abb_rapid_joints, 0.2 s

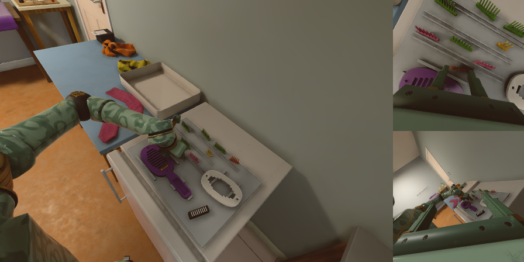R joints 21 56 20 128 -70 70 -29, 384 -195 335, 31 95 -5, 87 -30 -39, 110. L joints 76 54 -74 116 -163 113 45, 502 308 31, 35 16 -92, 41 -91 0, 46. Torso joints 275. Camera 300 -51 613, 42 53 -74, 84 -54 10
T_ROB_R: MoveAbsJ [21.5,56.1,19.9,127.7,-70.3,69.9,-28.9], vmax, fine, tool0;
T_ROB_R: g_MoveTo 110.0;
T_ROB_L: MoveAbsJ [76.4,54.1,-73.5,115.7,-163.1,112.7,45.3], vmax, fine, tool0;
T_ROB_L: g_MoveTo 46.4;
Set_torso [275.3];

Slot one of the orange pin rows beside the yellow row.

T_ROB_R: MoveAbsJ [21.6,56.2,19.7,127.7,-70.3,69.9,-28.9], vmax, fine, tool0;
T_ROB_L: MoveAbsJ [75.9,54.1,-73.5,115.3,-163.2,111.9,45.3], vmax, fine, tool0;
